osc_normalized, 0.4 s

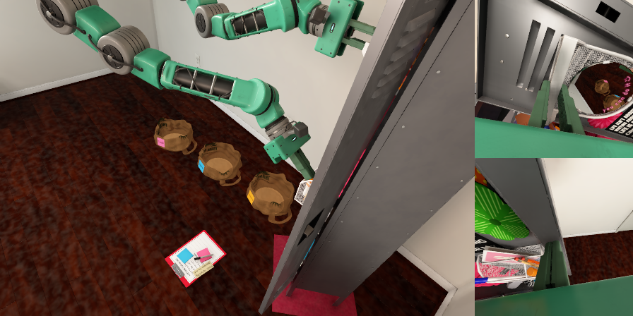R 752 -80 1207, 82 -6 -58, -8 -100 0, 0. L 761 47 1509, 99 -14 0, -2 -14 -99, 16. Base. Camera 846 -562 1709, -40 58 -71, 78 62 7

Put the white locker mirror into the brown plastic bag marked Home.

[0.000, 0.000, 0.000, 0.000, 0.000, 0.000, 1.00, -0.151, 0.021, -0.004, 0.000, 0.000, 0.000, 1.00, 0.000, 0.000, 0.000]
